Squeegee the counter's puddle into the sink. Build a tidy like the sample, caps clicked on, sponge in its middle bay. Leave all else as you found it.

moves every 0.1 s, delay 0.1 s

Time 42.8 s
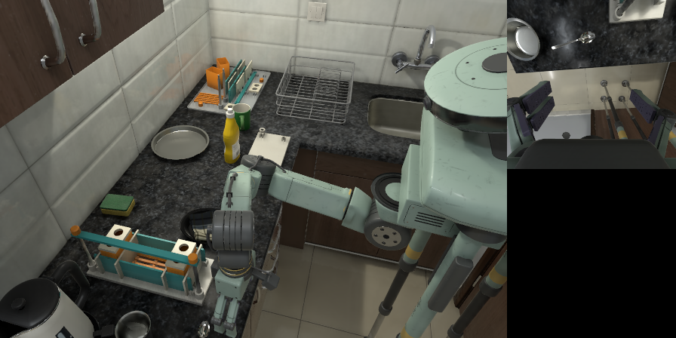C541 R491685350500600500534500594120e501664430

hold
R500497500
R500491500e500491500
R500484500e500484500
R500482500e500481500
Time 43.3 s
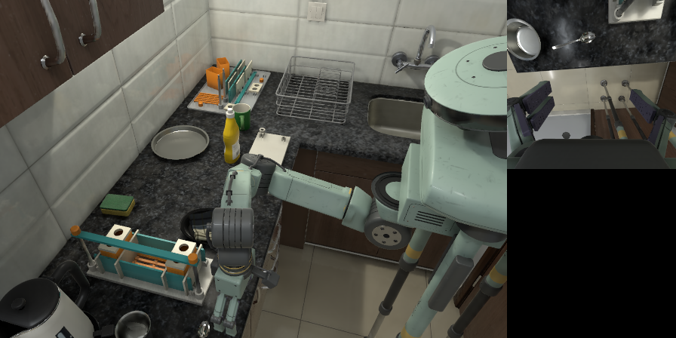C541 R491681350500600500534500594120e501660430

R500489500e500488500
hold
hold
hold
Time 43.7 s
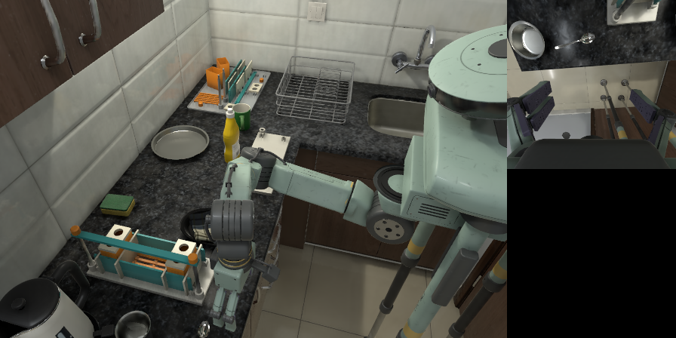C541 R491678350500600500534500594120e501658431

hold
R512499498500494500460e502492502
R525498495500488500460e505482506
R536497494500482500460e507475506
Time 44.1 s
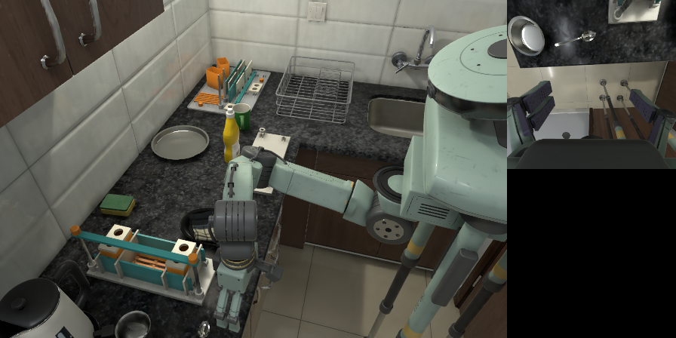C541 R494678350500600500529500596117e501657431

R539497493500480500460e509470505
R533498494500483500460e509472504
R524498496500488499460e508477503
R513499498500493499460e505487502
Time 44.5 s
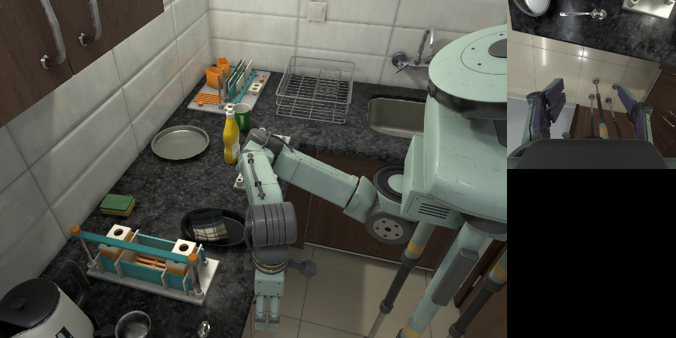C541 R509677347499600500503500600080e505643433

R505500499500497499465
hold
hold
hold
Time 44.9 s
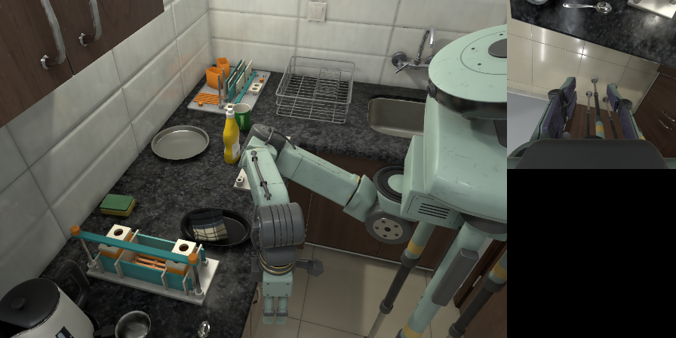C541 R510677347500600500501500600048e505642433

hold
B501500497
B503500492
B505501486
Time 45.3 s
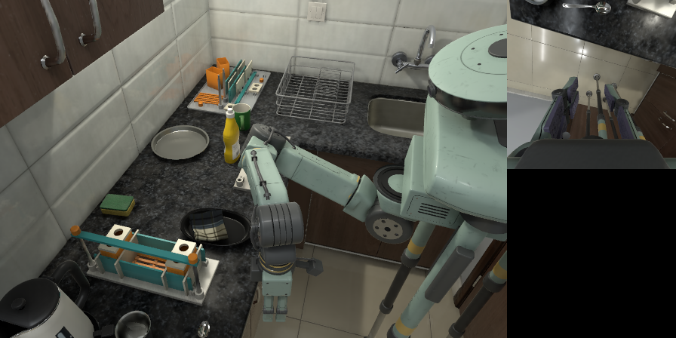C541 R510677347500600500501500600045e505642433

B507501481
B509501475
B511501469
R500500501 B512502463
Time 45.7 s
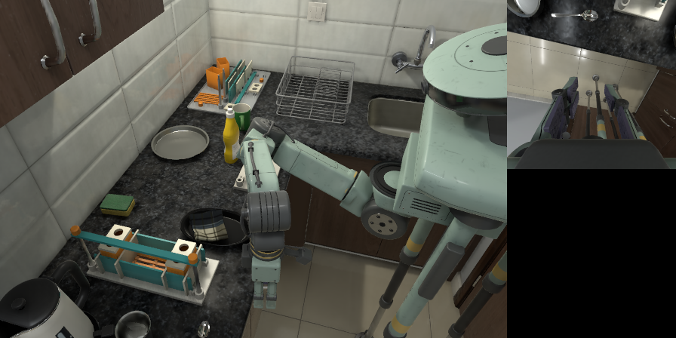C541 R504677357500600500508500600045e506642444

B514502457
B516502453
B518502449
B520502444
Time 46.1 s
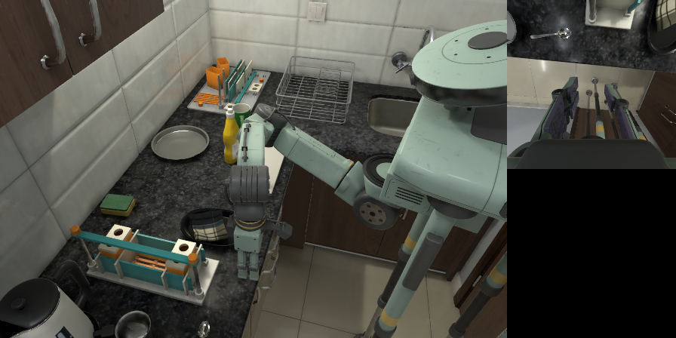C541 R497677374500600500520500598045e508642457

B521502438
B522502435
B524502431
B526503427
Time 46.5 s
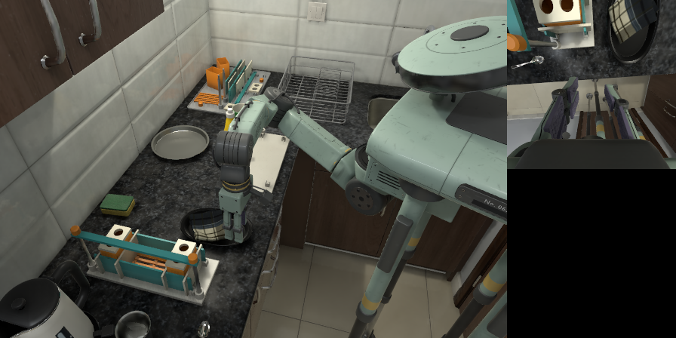C541 R489677401500600500536500593045e514642481

B527503423
B528502420
B528502418
B529502417
